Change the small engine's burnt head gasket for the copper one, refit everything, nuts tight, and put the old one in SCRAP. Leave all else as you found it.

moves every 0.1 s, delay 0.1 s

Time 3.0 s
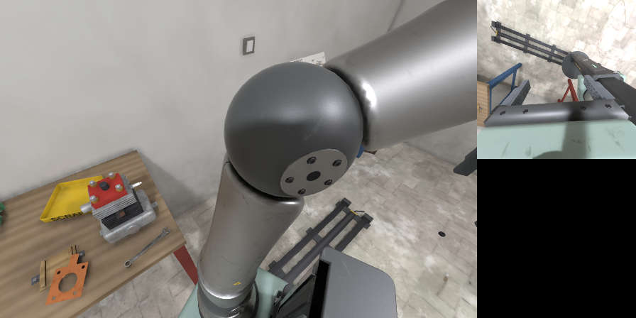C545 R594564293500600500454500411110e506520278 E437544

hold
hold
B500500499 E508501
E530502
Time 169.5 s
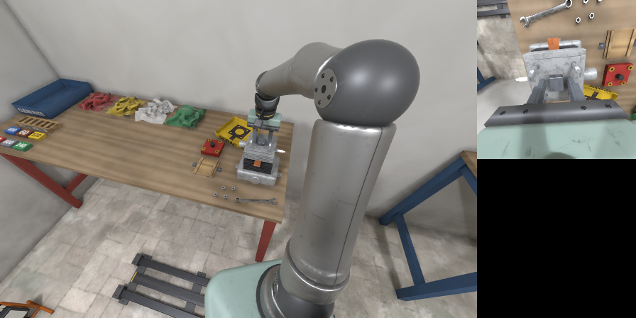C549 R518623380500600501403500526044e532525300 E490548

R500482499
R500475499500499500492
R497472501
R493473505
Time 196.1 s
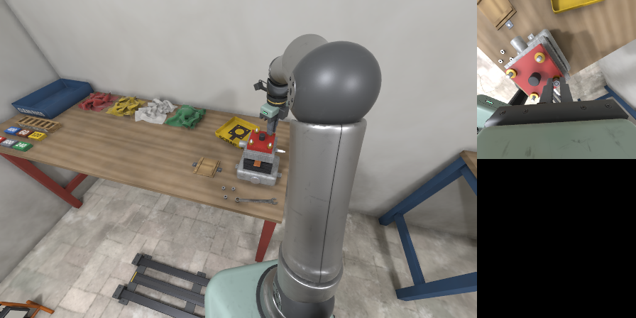C549 R527615387500600500574500567012e524526302 E490548

hold
hold
hold
hold
R500500500500485500500
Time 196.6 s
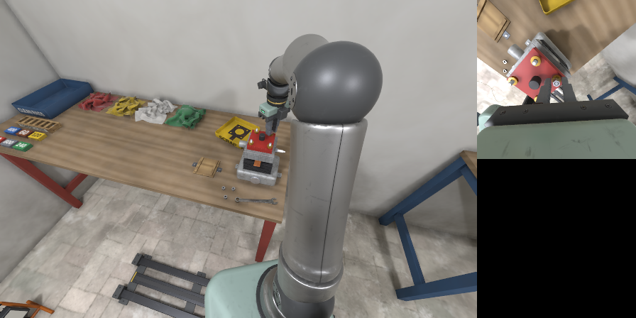C549 R527615387500600500581500558021e524526302 E490548

R500500500500468500500
R500500500500456500500
R500500500500449500500
R500500500500446500500
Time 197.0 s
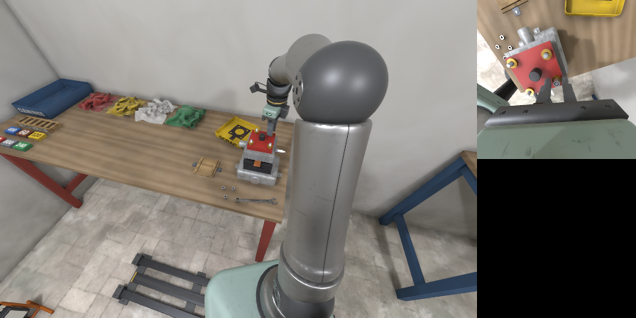C549 R527615387500600500531500595021e526526302 E490548

R500500500500445500500
R500500500500445500500
R500500500500445500500
R500500500500445500500
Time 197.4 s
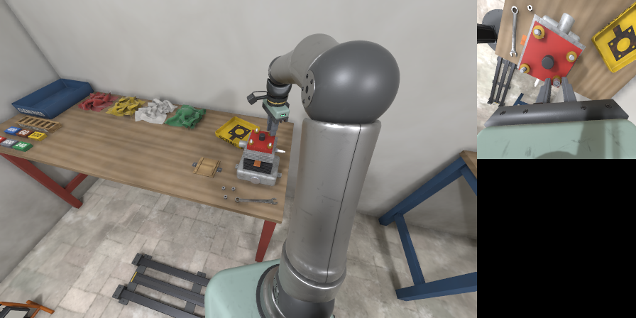C549 R527615387500600500459500591021e528526302 E490548

R500500500500445500500
R500500500500445500500
R500500500500445500500
R500500500500445500500
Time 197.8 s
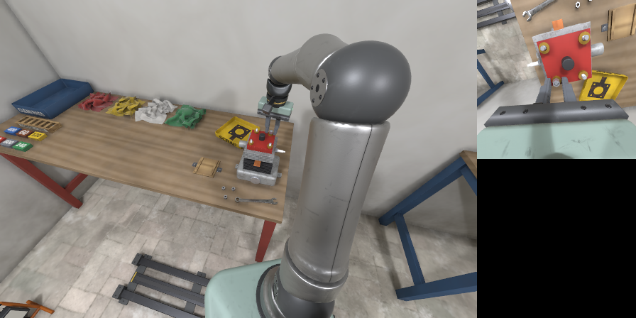C549 R527615387500600500404500529021e531526301 E490548

R500500500500445500500
R500500500500445499500
R500500500500445499500e511501502
R500500500499445500500
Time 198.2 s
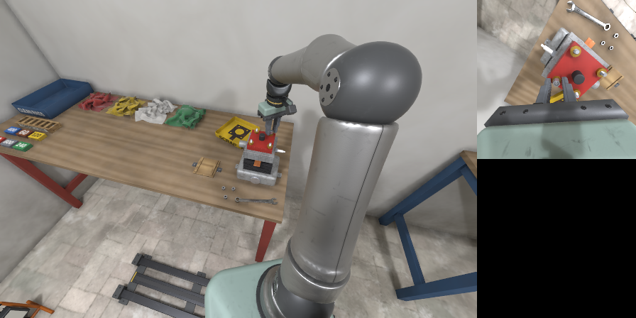C549 R527615387501600500421501439021e536526302 E490548

R501500500499445500500
R500500500500444500500
R500500500500445500500
R500501500500445500500
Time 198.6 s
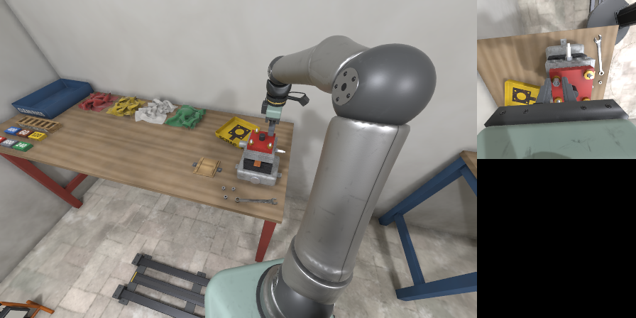C549 R528615387501600500484500401021e539527302 E490548

R499500500500445500500
R500500500500445500500
R500500500500446500500
R500500500500453500500
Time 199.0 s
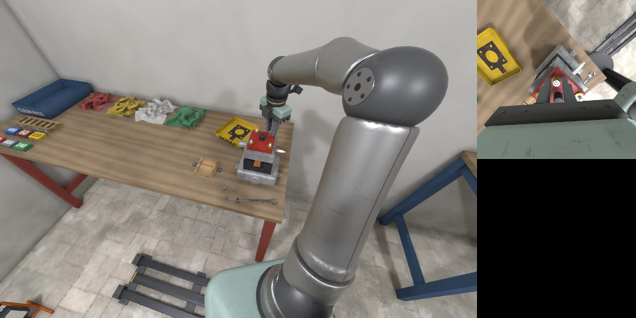C549 R528616387501600500563500423021e543528302 E490548

R500500500500463500479
R500500500500479500500
hold
hold
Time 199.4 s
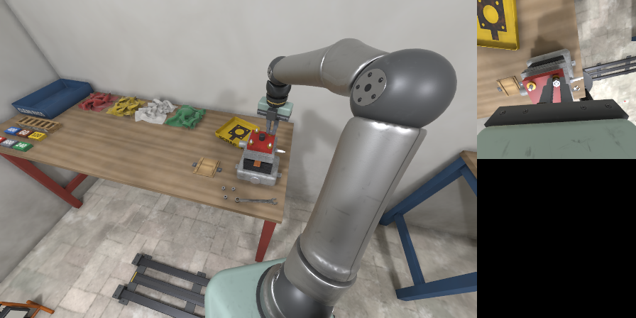C549 R527616387501600500591500459013e546528303 E490548

R500500500500503500500
R500500500500516500500
R500500500500531500500
R500500500500543500500
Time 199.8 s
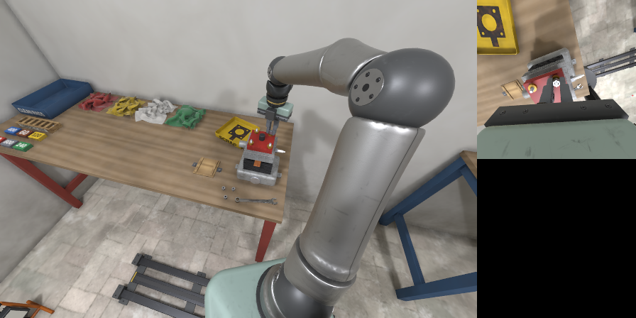C549 R527616387501600500583500444012e545528303 E490548

R500500500500551500500
R500500500500554500500
R500500500500555500500
R500500500500555500500
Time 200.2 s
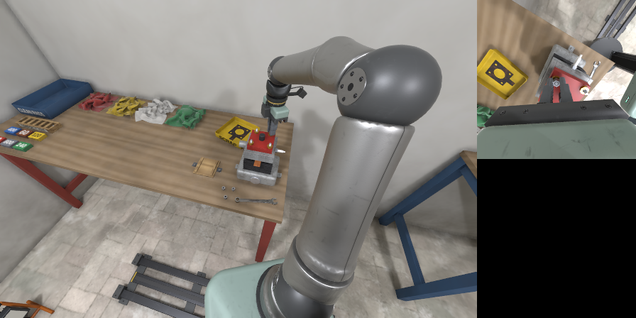C549 R527616387500600500508500400012e540527302 E490548

R500500500500555500500
R500500500500555500500
R500500500500555500500e495500499
R500500500500555500500
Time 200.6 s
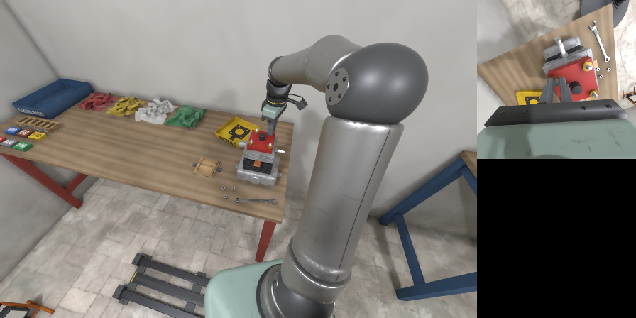C549 R527616387500600500438500421012e537527302 E490548

R500500500500555500500
R500500500500555500500
R500500500500555500500
R500500500500555499500
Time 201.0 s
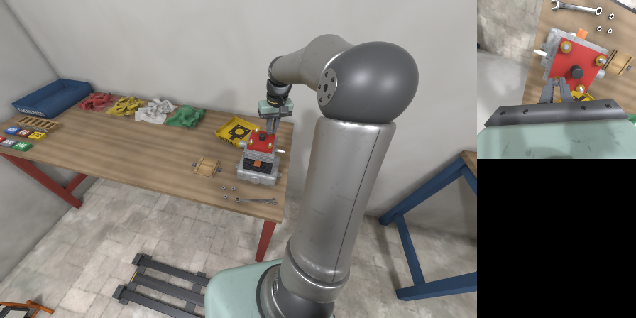C549 R527615387500600500400500505012e533526302 E490548

R500500500500555499500
R500500500501555500500
R500500500501555500500
R500500500500556500500
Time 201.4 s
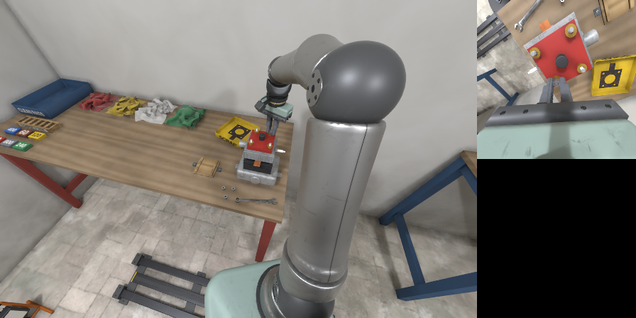C549 R527615387500600500430500571012e530526302 E490548

R500500500500555500500
R500500500500555500500
R500500500500555500500
R500500500500555500500
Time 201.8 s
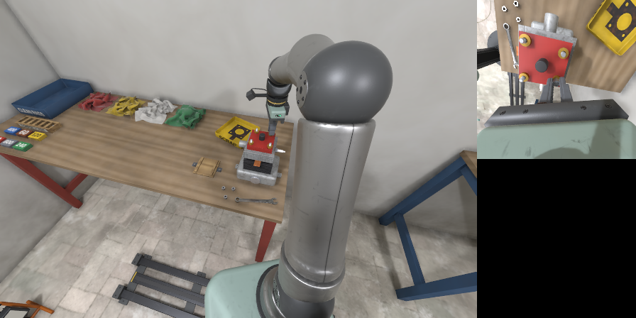C549 R528616387500600500518500598012e526526302 E490548

R500500500500554500500
R500500500500547500500e497499500
R500500500500537500510
R500500500500521500509
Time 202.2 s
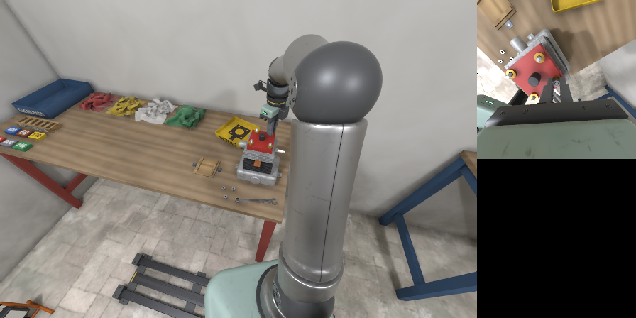C549 R528616387500600500578500563023e524526302 E490548

hold
hold
hold
hold
R500500500500485499500
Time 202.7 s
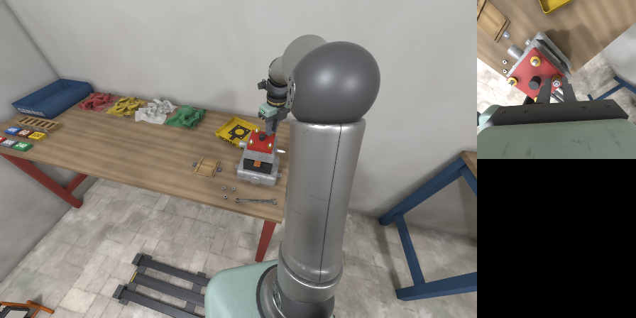C549 R527616387500600500582500558021e524526302 E490548

R500500500500468499500
R500500500500455500500
R500500500500448501500
R500500500500445500500
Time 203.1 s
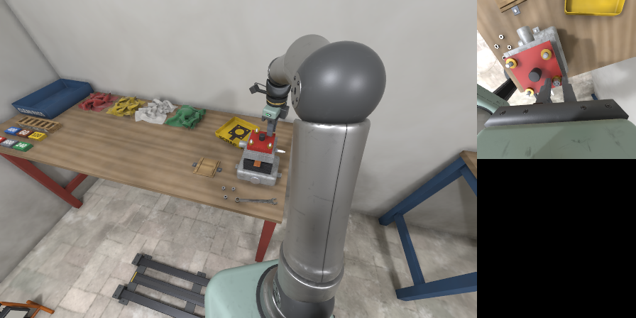C549 R527616387501600500540500591021e525526302 E490548

R500500500500444500500
R500500500500444500500
R500500500500445500500
R500500500499444500500
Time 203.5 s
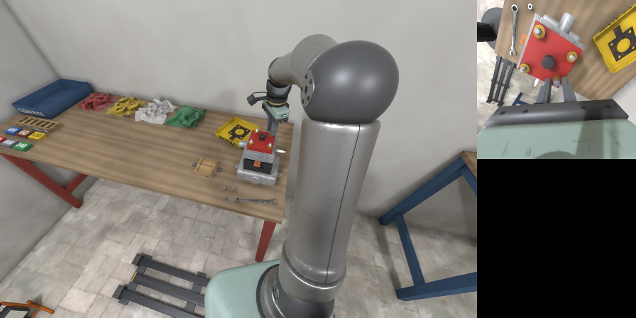C549 R527616387500600501457500590021e528526301 E490548

R500500500499444500500
R500500500500445500500
R500500500500445500500
R500500500500444500500
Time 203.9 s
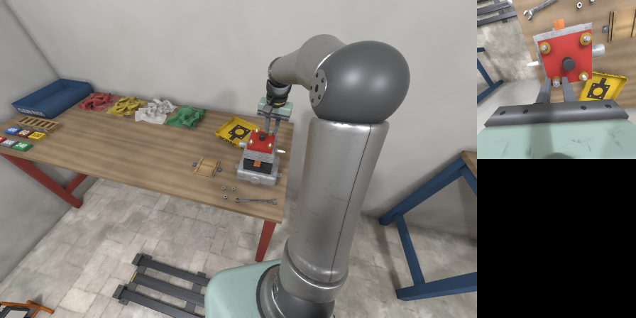C549 R527616387500600500401500517021e532526302 E490548

R500500500500445500500e511501500
R500499500500453499500
R501500501500463500479
R500500500500479500500
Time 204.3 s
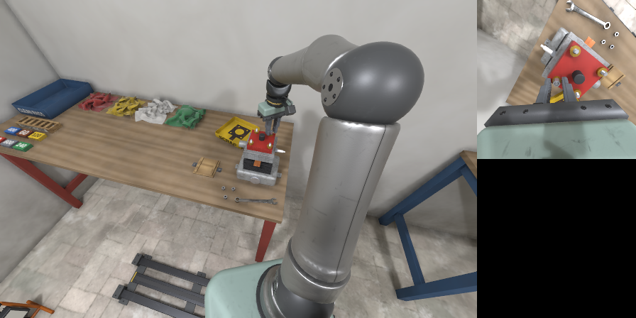C549 R527616387501600500412501452021e535526302 E490548

R500500500500493500500
R500500500
R500500500500503500500
R500500500500515500500
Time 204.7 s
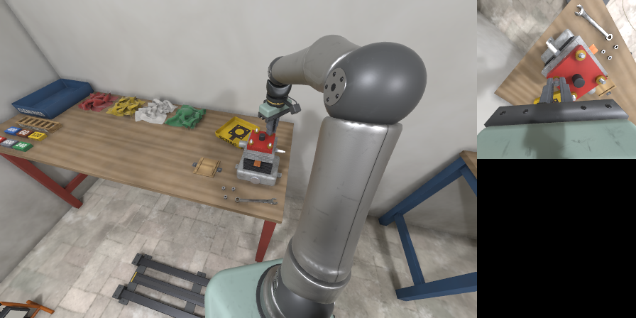C549 R527616387500600500418500442012e536526302 E490548

R500500500500528500500
R500500500500539500500
R500500500500547500500
R500500500500550500500
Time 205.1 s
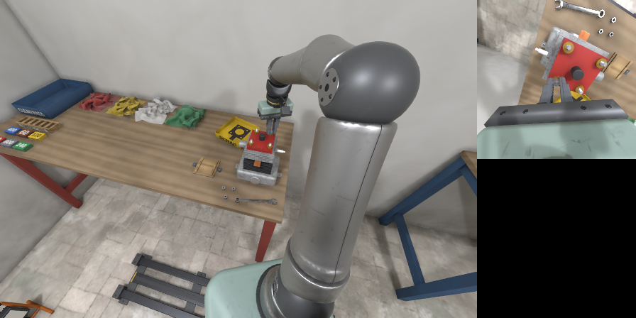C549 R527616387500600500400500496012e533526302 E490548

R500500500500551500500
R500500500500551500500
R500500500500551500500
R500500500501551500500
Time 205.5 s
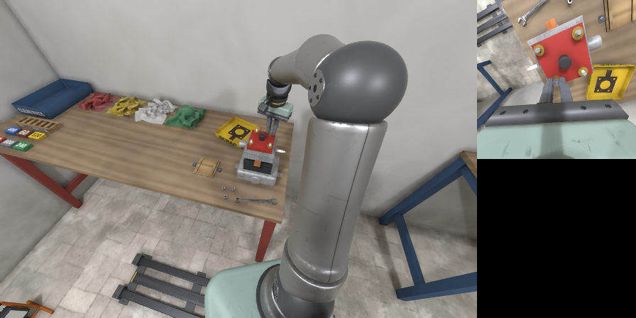C549 R528616387500600500427500568012e530526302 E490548

R500500500501551500500
R500500500500551500500
R500500500500551500500
R500500500500550500500
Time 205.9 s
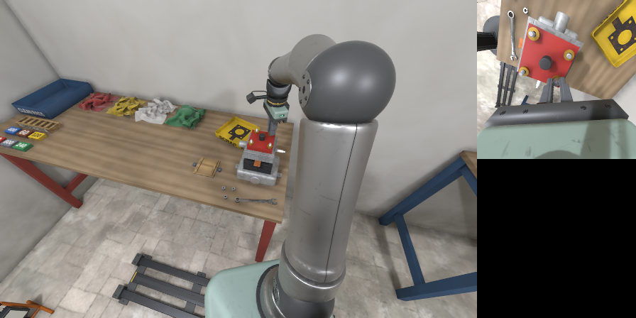C549 R528616387501600500497500600012e527526302 E490548

R500500500501550500500
R500500500501551500500
R500500500500550500500
R500500500500543500500e498500500
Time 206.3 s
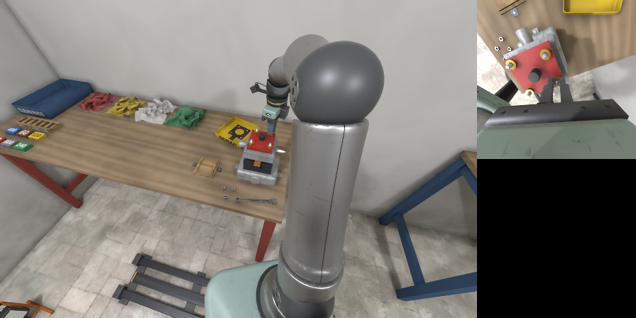C549 R528616387500600500567500574013e524526302 E490548

R500500500501534500511
R500500500500520500500
R500500500500507500500
hold
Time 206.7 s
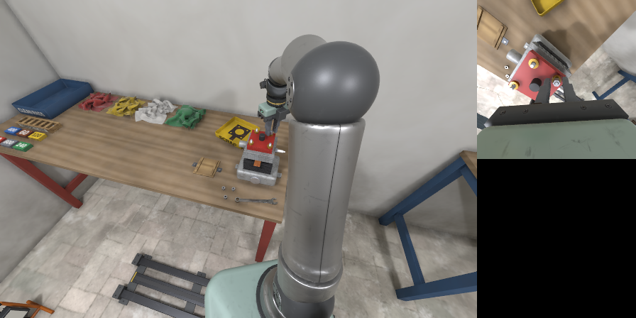C549 R527616387500600500588500548024e523526302 E490548

R500500500
hold
hold
hold
R500493500
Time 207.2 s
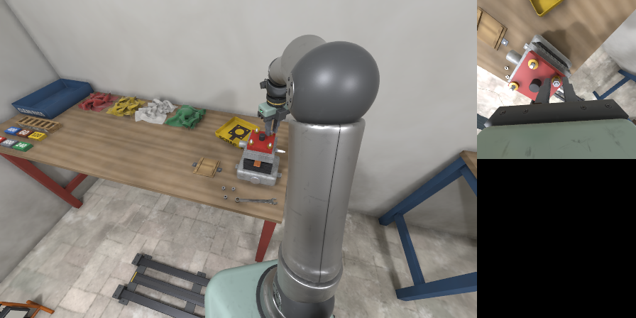C549 R527616387500600500588499548024e523526302 E490548

R500485500500499500500
R500475499500494500500
R499469499500487500503
R493470494500475500500
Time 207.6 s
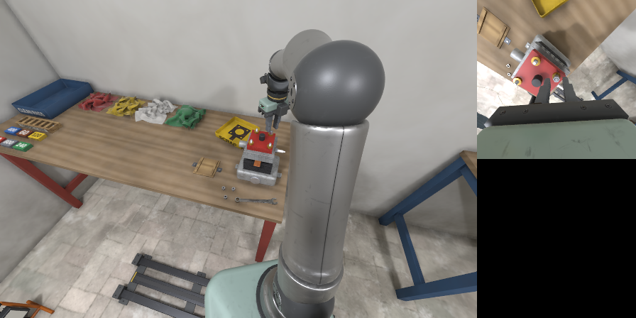C549 R527608387500600501584499554025e524525298 E490548

R485477487499462500500
R479492480499455500500
R475506476500452500500
R472512474500450500500
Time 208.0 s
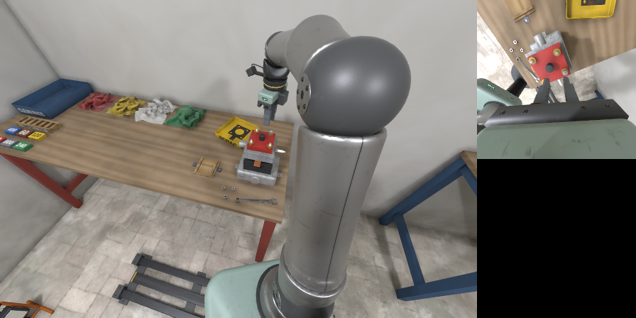C549 R520601380500600500540500592027e524522290 E490548

R471513474500450500500
R471513474499450500500
R472513474499451500500
R472513474500451500500
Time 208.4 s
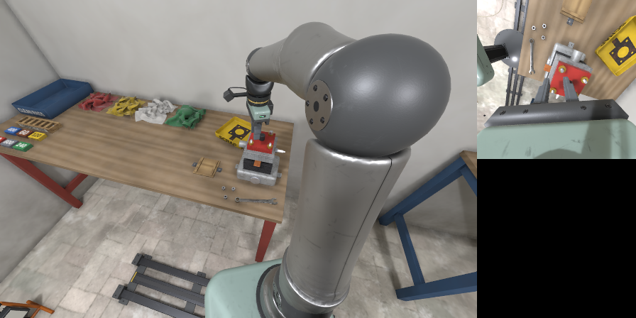C549 R507606368500600500464500593027e524520283 E490548

R472513474500450500500
R473513475499450500500
R475514477499451500500
R478516480500451500500
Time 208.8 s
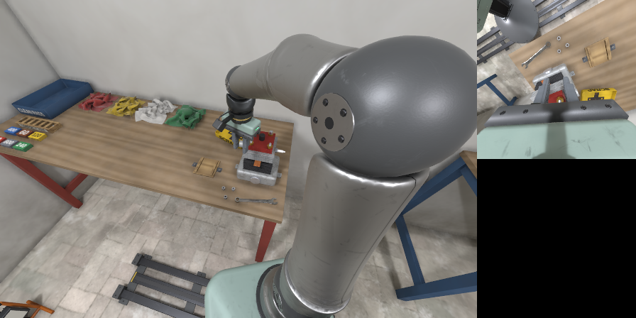C549 R497612358501600500414500550027e523519279 E490548

R481519482500451500500
R482527483499454500500
R483535484499458500500
R486547487500461500500
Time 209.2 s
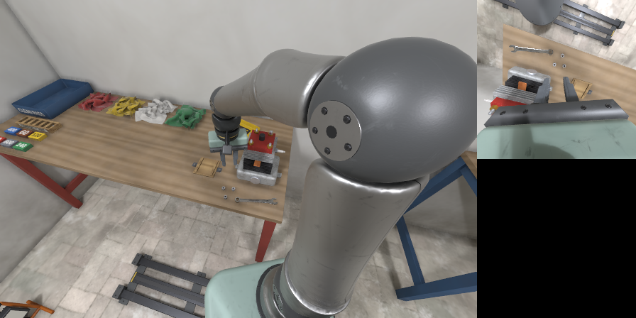C549 R487621350501600500402501479027e522519279 E490548

R490557491500464500500
R495560496500466500500
R499558499500468501500
R501548500500474501500
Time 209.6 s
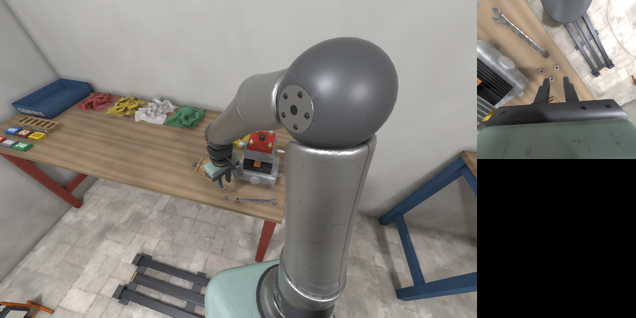C549 R483645346501600500430501429027e518523291 E490548

R500537500500481500500
R500526500500489500500
R500518500500496500500
R500513500
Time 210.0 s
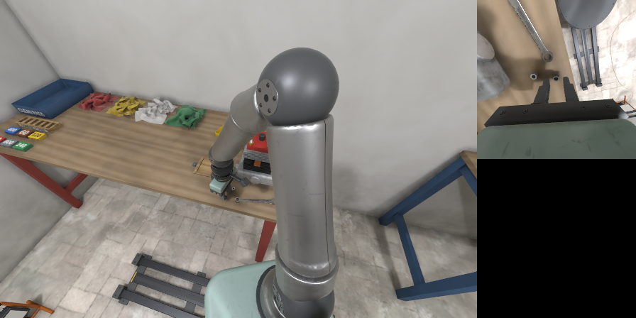C549 R483663346500600500455500411027e514530307 E490548

R500510500
R501506500
hold
hold
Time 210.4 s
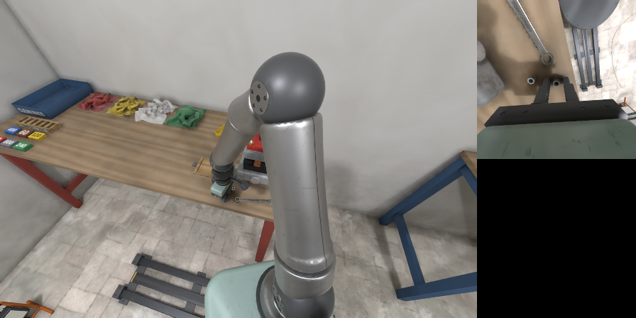C549 R483667346500600500455500411027e512531309 E490548

hold
R500500500500500500473
hold
hold
hold
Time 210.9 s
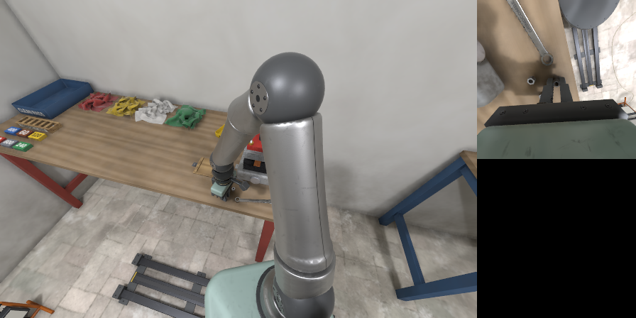C549 R483667346500600500455500411012e512531309 E490548

R500497500
R500491500
R500481500500498500500
R500469500500493500500
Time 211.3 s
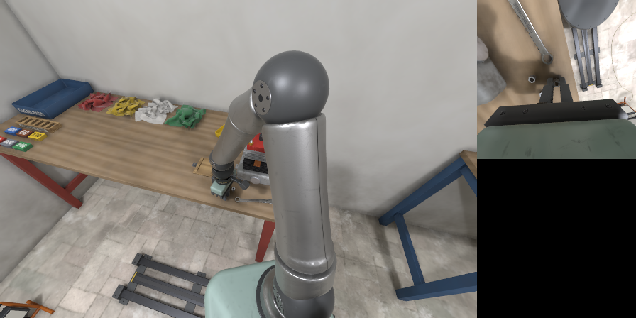C549 R483663346500600500456500410012e514529306 E490548

R501458502500489500500
R504450505500487500500
R509447511500481500500
R516451518500471500500
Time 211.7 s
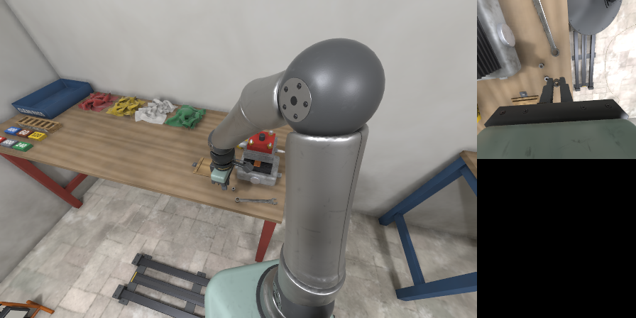C549 R484645347500600500472500404012e520524295 E490548

R522455525499466500500
R525457529499466500500
R526458531500466500500
R526458531501466499500
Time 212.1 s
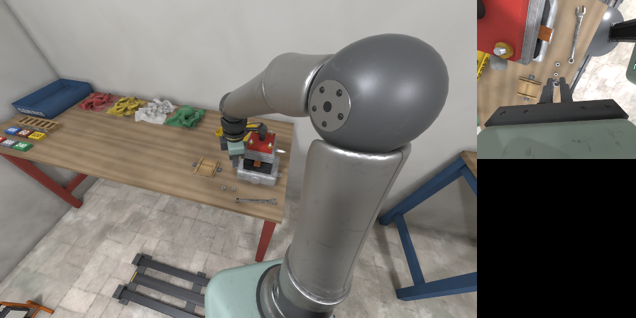C549 R496622360500600500529500404012e526520287 E490548

R526459530501467499500
R525460529500467500500
R520476524500471500500
R512501514500480500500
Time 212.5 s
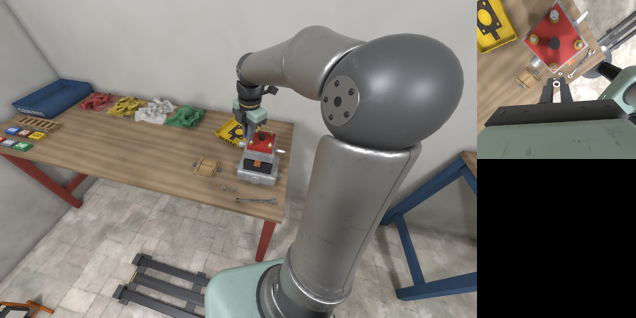C549 R506606373500600500570500429012e529521289 E490548

R505515506500488500500
R501516502
R500510500
R500504500
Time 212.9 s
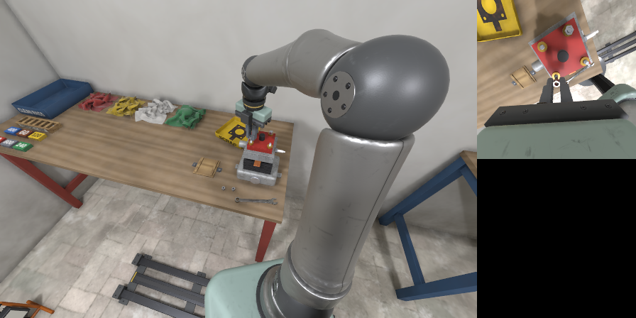C549 R507611374500600500577500437012e530522292 E490548

R500501500
hold
hold
R500501501500499500500
R501502501
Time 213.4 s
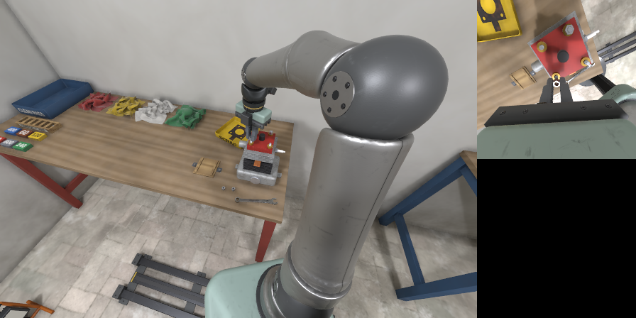C549 R508612374500600500577500437012e530522292 E490548

R501504501
R500505501
R500505501
R500505500
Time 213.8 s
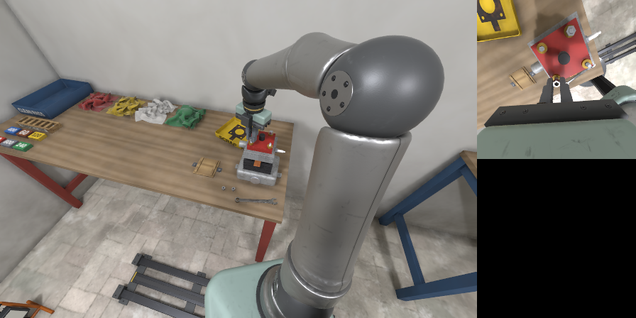C549 R508614375500600500578500437012e531523293 E490548

R500505499
R500504500
R499503500
R500500500
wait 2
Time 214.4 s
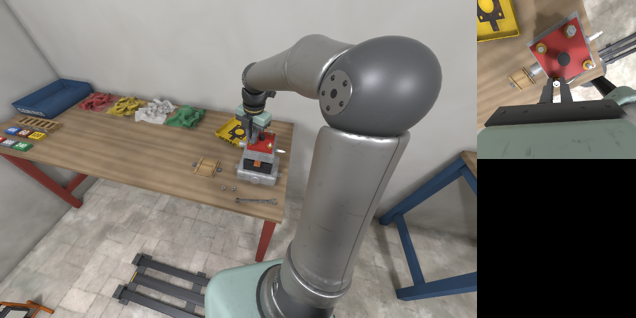C549 R508615375500600500578500437012e531523294 E490548

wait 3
R499501500500515500500
R499501500500531500500
R500501500500542500500
R500500500500550500500
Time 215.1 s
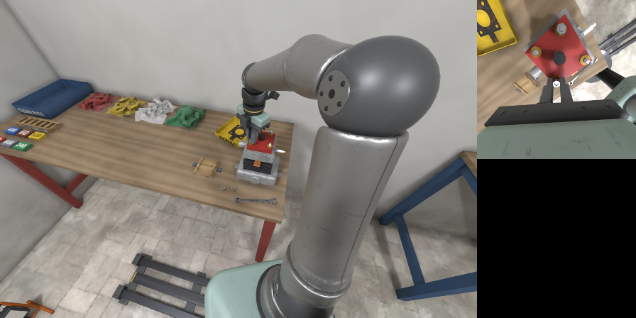C549 R508615375500600500554500416012e530523293 E490548

R500500500500553500500
R499501500500553500500
R499501500500554500500
R499501500500554500500
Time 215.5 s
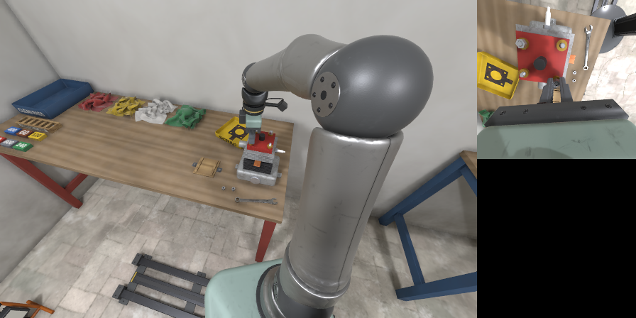C549 R508615374500600500486500401012e528522293 E490548

R499501500500553500500
R499501500500553500500
R499501500500554500500
R499501500500553500500
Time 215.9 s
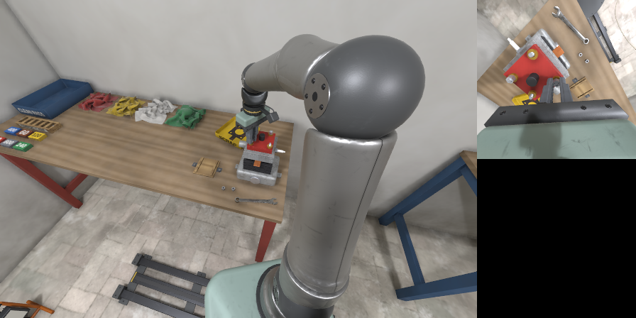C549 R508615374500600500418500443012e526522293 E490548

R499501500500553500500
R499501500500553500500
R499501500500554500500
R499501500500554500500
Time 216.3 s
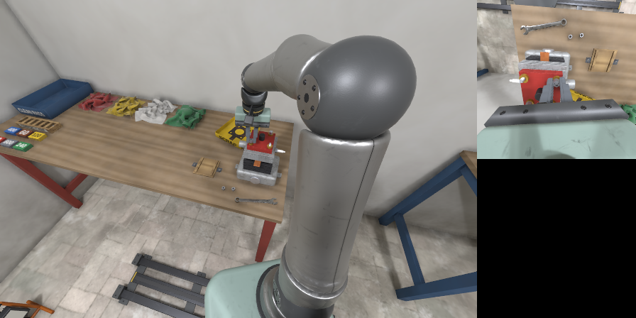C549 R508615374500600500405501531012e523522292 E490548

R499501500500553500500
R500501500501553500500
R500501500501553500500
R500501500500554500500
